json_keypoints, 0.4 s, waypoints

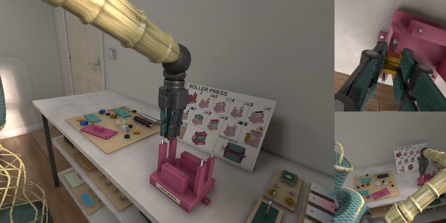R 817 -358 176, 0 0 -100, 51 -86 0, 21. Base. Camera 634 -856 442, 30 89 -35, 95 -29 7
{"arm": {"points": [816.9, -358.0, 296.2, 806.8, -340.3, 176.2, 827.5, -375.3, 176.2]}, "base": [0.0, 0.0, 0.000]}

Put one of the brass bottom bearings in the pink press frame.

{"arm": {"points": [812.5, -358.7, 277.1, 806.1, -346.6, 157.1, 820.1, -370.4, 157.2]}, "base": [0.2, 0.0, 0.000]}
